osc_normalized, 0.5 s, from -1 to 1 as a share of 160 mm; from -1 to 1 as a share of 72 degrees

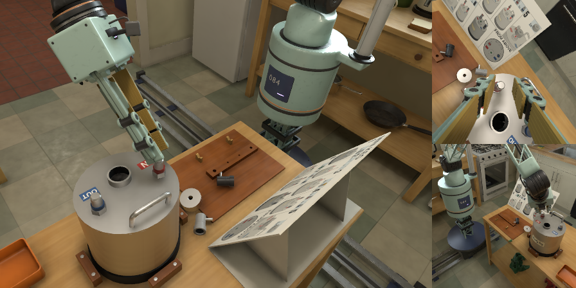R 855 201 286, -15 57 -81, 70 64 32, 37. Camera 1094 581 720, -54 -49 -69, -73 68 9

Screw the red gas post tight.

[-0.009, 0.042, -0.056, -0.301, -0.174, 0.283, 0.57]
